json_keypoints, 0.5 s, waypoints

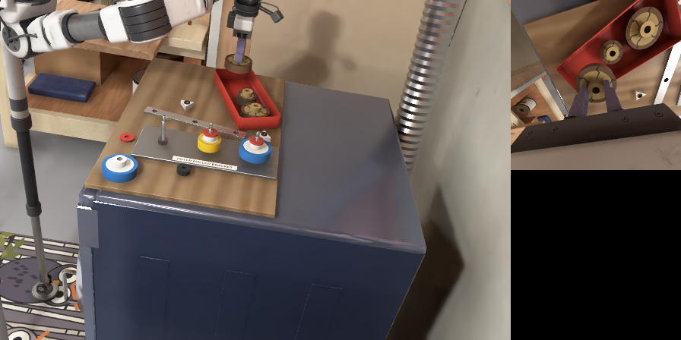R 740 173 131, 0 0 -100, -2 -100 0, 27. Base. Camera 784 -1221 773, 3 81 -59, 99 7 15
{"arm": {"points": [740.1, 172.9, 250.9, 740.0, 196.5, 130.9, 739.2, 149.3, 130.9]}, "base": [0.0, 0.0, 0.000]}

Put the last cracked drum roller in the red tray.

{"arm": {"points": [750.9, 194.9, 181.0, 750.6, 205.0, 61.0, 750.2, 185.0, 61.0]}, "base": [-0.1, -0.2, 0.000]}
